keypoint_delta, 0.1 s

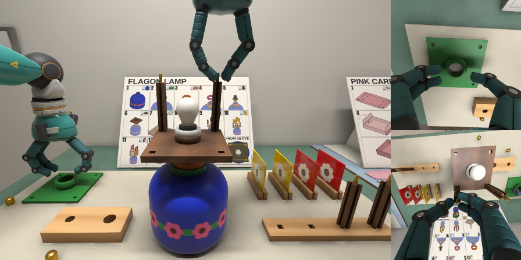R 40 -1 329, 0 100 1, -100 0 1, 6, tips 0 -12 146, 12 11 147, -12 11 146. L -313 233 400, 0 100 0, 100 0 0, 48, tips 0 34 130, 12 -32 131, -12 -32 131. Base. Head 0 17. Camera 282, 0 30 96, 100 0 0

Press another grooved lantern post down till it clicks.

R501502500494500500506500500t500505500i500495500m500495500 L500500500505500500496500500t500500500i500500500m500500500 B500500500
